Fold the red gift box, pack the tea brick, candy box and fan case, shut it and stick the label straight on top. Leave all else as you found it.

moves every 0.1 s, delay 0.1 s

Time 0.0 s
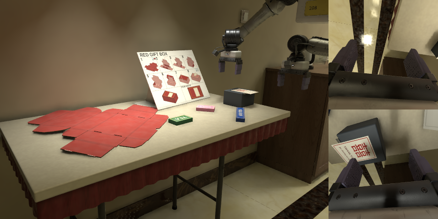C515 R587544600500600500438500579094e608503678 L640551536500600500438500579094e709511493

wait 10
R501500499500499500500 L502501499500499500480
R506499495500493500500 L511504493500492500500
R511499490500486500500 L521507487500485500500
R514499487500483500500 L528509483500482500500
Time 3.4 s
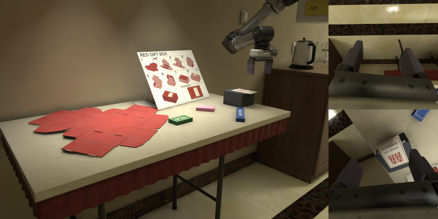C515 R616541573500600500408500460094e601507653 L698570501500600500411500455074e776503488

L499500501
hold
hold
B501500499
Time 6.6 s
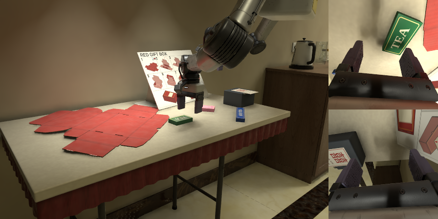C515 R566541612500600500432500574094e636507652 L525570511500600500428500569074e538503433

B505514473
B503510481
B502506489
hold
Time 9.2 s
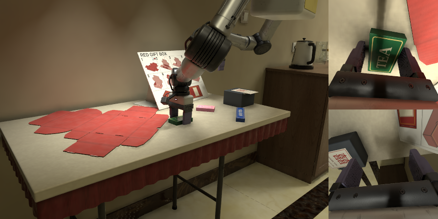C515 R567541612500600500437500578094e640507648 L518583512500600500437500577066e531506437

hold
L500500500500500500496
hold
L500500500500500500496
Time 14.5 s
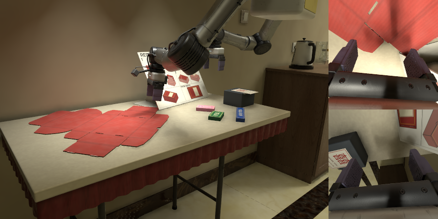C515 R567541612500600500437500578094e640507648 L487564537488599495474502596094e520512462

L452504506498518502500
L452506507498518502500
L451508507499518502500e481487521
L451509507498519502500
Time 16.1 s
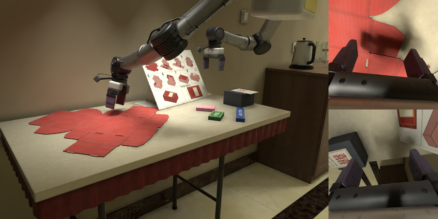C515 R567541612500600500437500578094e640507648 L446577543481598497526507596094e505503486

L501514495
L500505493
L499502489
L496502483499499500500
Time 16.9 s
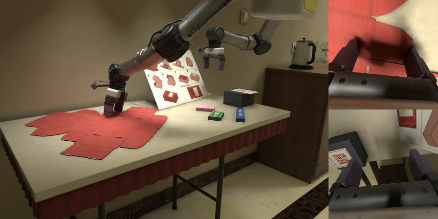C515 R567541612500600500437500578094e640507648 L444582534481598498524507597094e507504484

L493502480499499500500
L492502478498498500500
L493501480
L495501487
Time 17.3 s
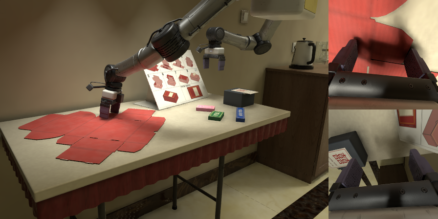C515 R567541612500600500437500578094e640507648 L441582528482598498523506597094e506503480

hold
hold
hold
L505501497
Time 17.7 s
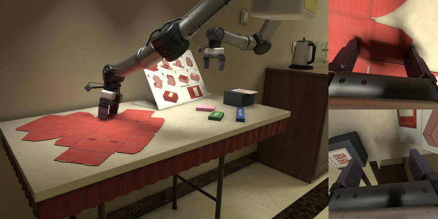C515 R567541612500600500437500578094e640507648 L441582526482598498523506597094e506503479

L512500497499501501500
L522500493499505501500e505500475
L528500489499510500500
L529500486499512500500
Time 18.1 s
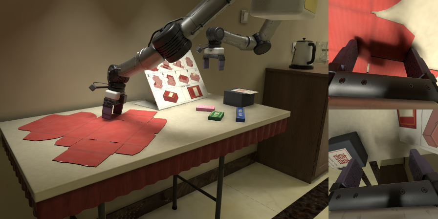C515 R567541612500600500437500578094e640506648 L448581523481598498529508595094e508503469

L529501484500512500500
L528500483500511499500
L527500482500511499500
L526501482499512498500
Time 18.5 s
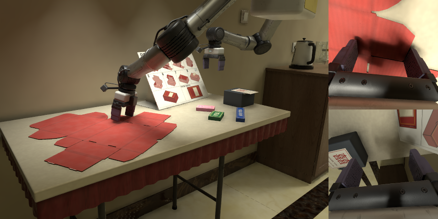C515 R567541612500600500437500578094e640507648 L460581516481598501545508589094e512502455

L525502481498512497500
L523501480497511496500
L522501480496511496500
L520501480496511495500
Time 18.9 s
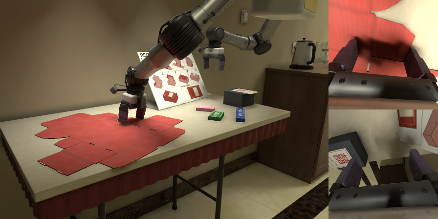C515 R567541612500600500437500578094e640507648 L469582509485599501558508581094e514499448

L519502480496510494500
L518502479495510494500
L516501480495509495500
L510501488497506497500
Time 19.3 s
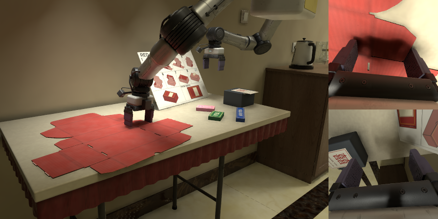C515 R567541612500600500437500578094e640507648 L478582500494600495571508570094e515494440

hold
L500500500
hold
L499500501
L498500506
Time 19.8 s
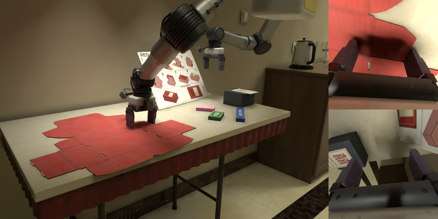C515 R567541612500600500437500578094e640507648 L479582499494600495573508568094e515494440

L496501511501499499500
L495501507
L494502500
L496501496500500500500
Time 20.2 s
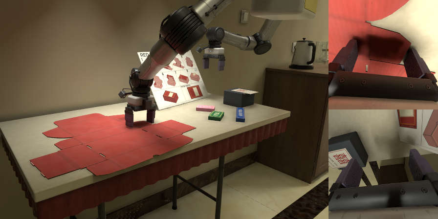C515 R567541612500600500437500578094e640506648 L477583501496600496572506569094e514495442

L496502495
L496503497501500499500
L497505498502500498500
L498505498
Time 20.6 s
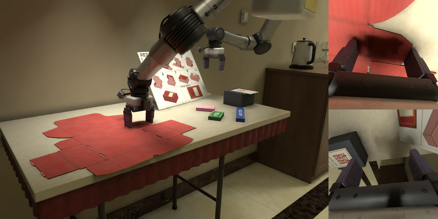C515 R567541612500600500437500578094e640506648 L477583501498600498573503568094e514495442

hold
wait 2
L499505498500499500495
L499506498
hold
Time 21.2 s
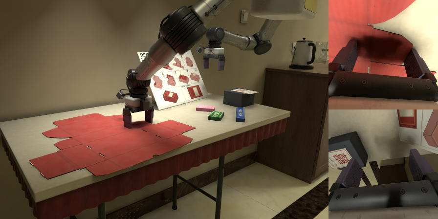C515 R567541612500600500437500578094e640507648 L476583501498600498573503569094e514495442

hold
L499506498501500499500
hold
L499506498501500499505
L499505498502500498500
L499504498504500496500
L499503498506500494500
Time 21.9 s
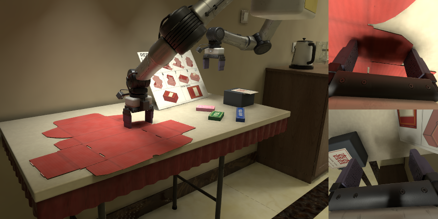C515 R567541612500600500437500578094e640507648 L476583501499600499573502569093e514495442

L499501497508500491500
L499499497511500488500
L498498496513500486505
L498497496513500485500
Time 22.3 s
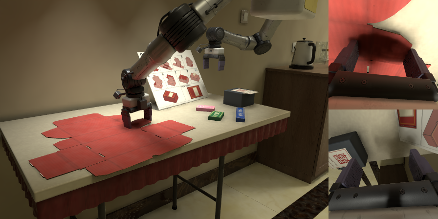C515 R567541612500600500437500578094e640507648 L476581500511599511572484568090e514493440

L498497495513500486505e498499501
L498498495513500486505
L498499495512500487505
L498499494512500487505
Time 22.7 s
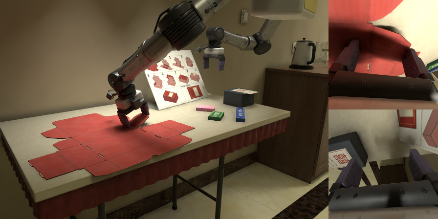C515 R567541612500600500437500578094e640507648 L475578499528592527567461563087e513492440

L497500494512500487505
L497501494511500487505
L497502494511500488505
L497502494510499489505
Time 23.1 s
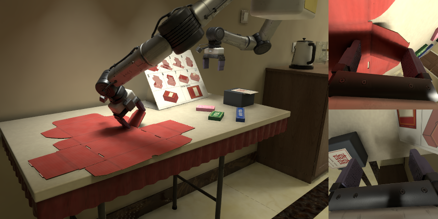C515 R567541612500600500437500578094e640507648 L473575498547577544556436552079e512496446

L499504495506499493505
L500506497501500498505
L501506498499500500505
L502507498498500501505
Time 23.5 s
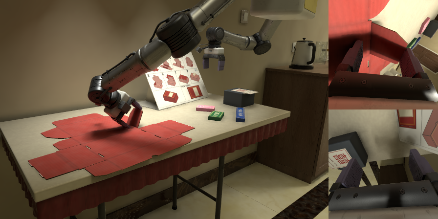C515 R567541612500600500437500578094e640507648 L472574497553568551549426546075e512498450

L501506498498500502510
L504501501498500502506
L509493506
L513481509499500502500
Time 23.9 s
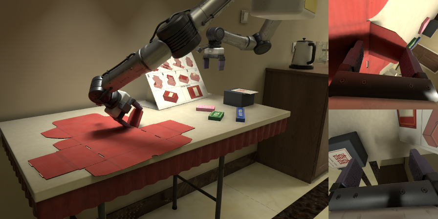C515 R567541612500600500437500578094e640507648 L473574497553568551549426546070e512498449

L514470511500501502500
L514469508501503505500
L513473504503507510500
L512478499504509512500
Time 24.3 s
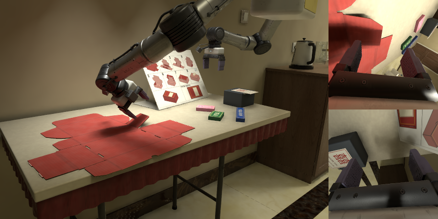C515 R567541612500600500437500578094e640507648 L479562501551571549555430545079e515490435

L511481497504509513500
L510482497504509513500e501477480
L509483498504509513500
L509483498504509513500
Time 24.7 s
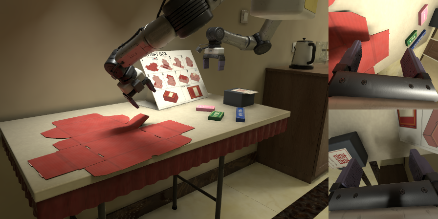C515 R567541612500600500437500578094e640507648 L484554501543578546573440532079e516480426

L509483497504509512500
L507487498503507508500
hold
L500499501501500501500
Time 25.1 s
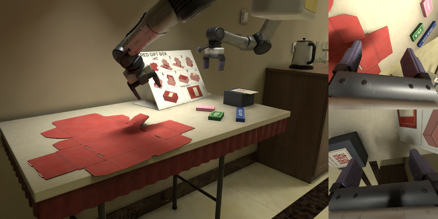C515 R567541612500600500437500578094e640507648 L487548500536581546585451521079e516474422

hold
L500500499500500500500
hold
B500500504
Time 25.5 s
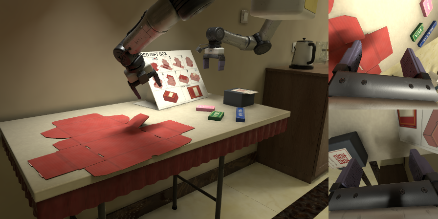C515 R567541612500600500437500578094e640507648 L487548500535581546585451521079e516473422

B500500513
L500501500 B500500524
B500501536
B500501547
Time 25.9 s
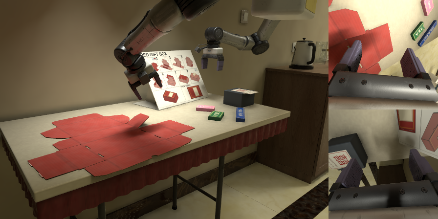C515 R564541610500600500434500575094e636507648 L488548495534581547584451524079e520473418

B501501557
B501501564
B500501571
B500501576
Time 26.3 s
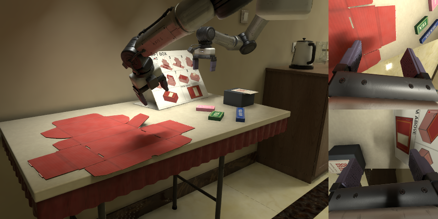C515 R549541599500600500422500562094e609507649 L496548471524581553578451539079e545474399

B501501579
B501502580
B501502579
B501501577
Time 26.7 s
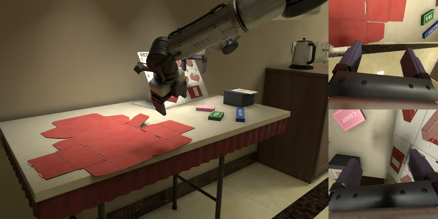C515 R536541583500600500411500545094e588507645 L509548447513581557568451554079e569474388

B501501573
B501501568
B501501560
B501501551
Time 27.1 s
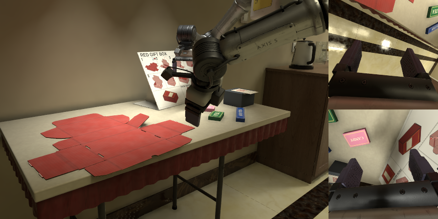C515 R525541561500600500402500522094e557507632 L531548423499581558553451569079e606474380

B501500541
B501500530
B500500518
hold
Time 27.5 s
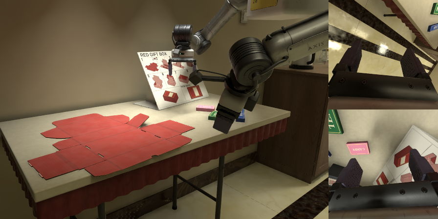C515 R521541551500600500401500512094e548507627 L542548414493581558546451574079e618474379

hold
hold
hold
hold
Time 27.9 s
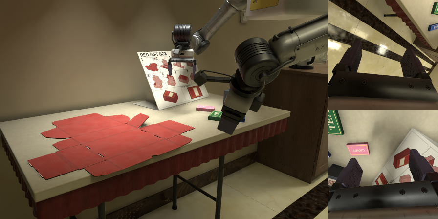C515 R521541550500600500401500510094e547507626 L544548414492581558545451575079e620474379

hold
hold
R493505493497495503460 L497499500497504506485
R486510485494489507460 L495498500494509511500
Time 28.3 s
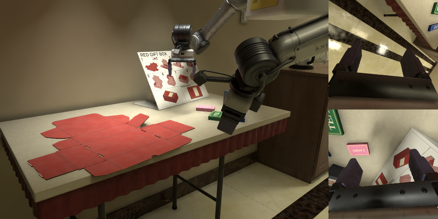C515 R521541550499600500400499510094e547507626 L543548414492581557546452575079e620474379

R482512482492487508460 L494497501492511514500
R482512482492487508500 L493497501492511514500
R483511482492487509500 L493497501493510514500
R483511482492487509460 L493497501493510514500
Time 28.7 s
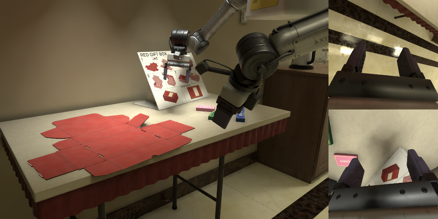C515 R513546542489599488401488491083e546507625 L541547414484585550565471570064e621472379

R483511482492488508462 L494498501493510514500
R483511483492488508500 L494498501492511514500
R483511483492487509500 L493497501492511514500
R483511482492487509500 L493496501493511514500
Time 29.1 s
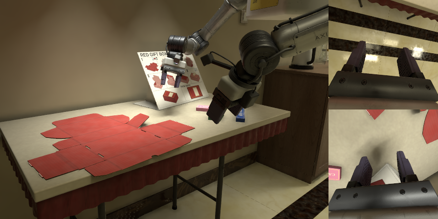C515 R505552534480594472408472474042e546508622 L538546414472586543580497559064e622470378

R484511482492487508500 L493497501493510514500
R484511482492487508500 L493497501493510514500
R484511483492488508500 L493497502492510514500
R484510483492488508500 L494496502492510513500
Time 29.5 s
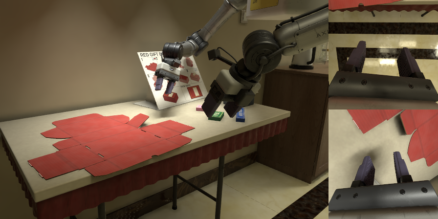C515 R499556527476588459417460462040e545508620 L535545415462584539586517547064e623469378

R484510482492487508500 L494496502493511513500
R484511482492487508500 L493496501493511514500
R484511482492487508500 L493496501493510514500
R485511482492487508500 L493496502493510514500
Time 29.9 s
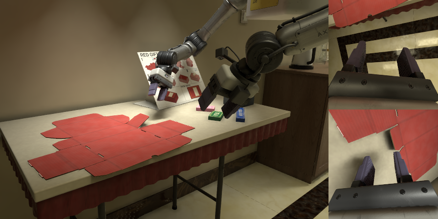C515 R492561518476578443432444452040e541508615 L532543416450579537587541528064e624468378

R485510483492488508500 L494497502492511514500
R486509484493489508500 L494497502493510513500
R491506490496493506500 L496498501496506508500
R496502497498497502500
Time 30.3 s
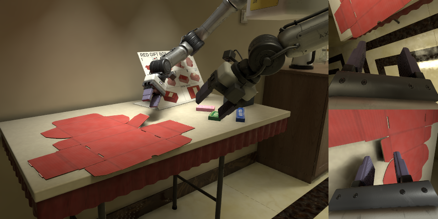C515 R486565512478570432446433449040e537507609 L529541416442573537581558512064e624468378

hold
hold
R499503500499500502486
R498506500498500503500
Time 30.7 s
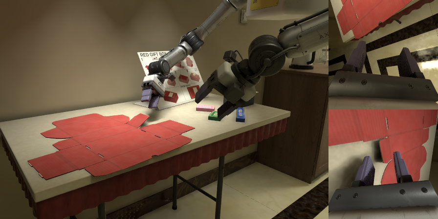C515 R486565512478569431447432449040e537507609 L529541416442573537581558512064e624468378

R498508500497500503500
R497508500497500503500
R497508500497500503500
R497507500497500504500
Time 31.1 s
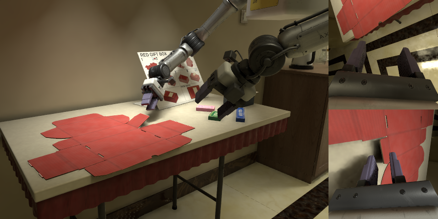C515 R484569512475565428450428452026e538508608 L529541416442573537581558513064e624468378

R498507500496500504500
R497508499497500503500
R492510494498500502500
R486510488
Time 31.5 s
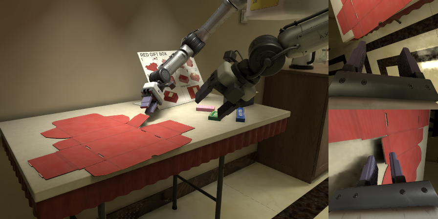C515 R483572512472561426454424455026e538509607 L529542416442573537581558513064e624468378

R484510485
R485509486
R486509487
R487509488
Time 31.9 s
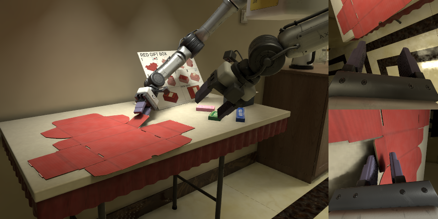C515 R476576505472560425454423455026e536510594 L529541416442573537581558513064e624468378

R491505492
R497502497
hold
hold
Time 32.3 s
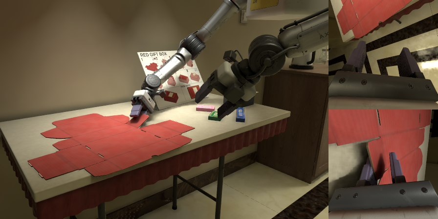C515 R474578503472560425454423455026e536511590 L529541416442573537581558513064e624468378

R500500500500500500474
hold
hold
hold
hold
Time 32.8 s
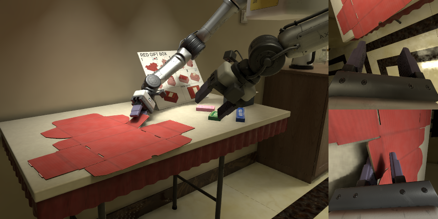C515 R474578503472560425454423455026e536511590 L529541416442573537581558513064e624468378

hold
hold
hold
hold
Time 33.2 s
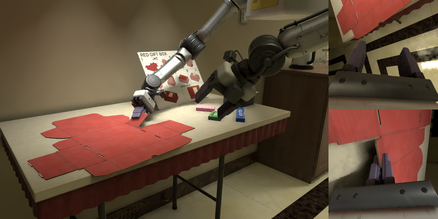C515 R474578503472560425454423455003e536511590 L529541416442573537581558513064e624468378

hold
R499498497504496497500 L498498501497504505500
R498497495508491496500 L495497502494507510500
R499495494511489501500 L494496501493509512500
R500494495511491509500 L495496501494509512500
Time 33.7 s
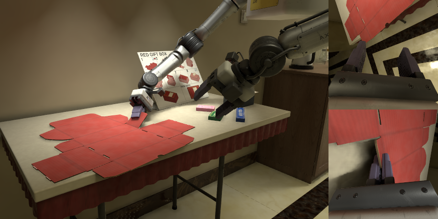C515 R474576501480568429458429444003e532507587 L528540417437568537574567502064e625468378

R502494496511492513500 L495497502494509512500
R503495495511492514500e487486502 L495497503494509512500
R504495494510491514500e490489500 L495496502493509512500
R504496494510491513500e495493499 L495496501493509512500
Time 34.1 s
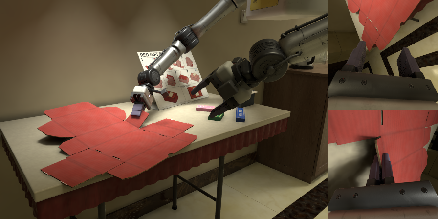C515 R475574499474573436478432430003e527502588 L525539418431560540560579486064e625469378

R503498496507495508500e498497498 L495497502494510512500
L496498503494509511500
R501501501501499501500 L498498503496505507500
R500501500501499501500 L499499500498502503500
